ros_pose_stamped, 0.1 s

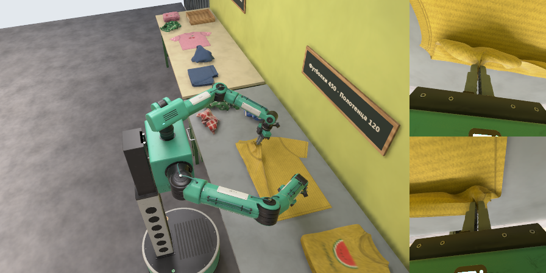R 579 -269 866, -49 1 -87, 0 -100 -1, 3. L 637 191 924, -36 0 -93, 0 -100 -1, 4. Base. Camera 47 -1124 2297, 13 73 -68, 97 -23 -6
right_pose: {position: {x: 0.5789, y: -0.2686, z: 0.8655}, orientation: {x: -0.968, y: 0.000, z: 0.252, w: 0.006}}
right_gripper: {position: 0.0034}
left_pose: {position: {x: 0.6369, y: 0.1913, z: 0.9238}, orientation: {x: -0.983, y: -0.003, z: 0.183, w: 0.003}}
left_gripper: {position: 0.0042}
base: {forward: 0.0000, left: 0.0000, turn_left: 0.000}

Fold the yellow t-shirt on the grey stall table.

right_pose: {position: {x: 0.5888, y: -0.2684, z: 0.8553}, orientation: {x: -0.957, y: 0.000, z: 0.289, w: 0.004}}
right_gripper: {position: 0.0016}
left_pose: {position: {x: 0.6585, y: 0.1918, z: 0.9006}, orientation: {x: -0.981, y: -0.002, z: 0.195, w: 0.001}}
left_gripper: {position: 0.0016}
base: {forward: 0.0000, left: -0.0001, turn_left: 0.000}
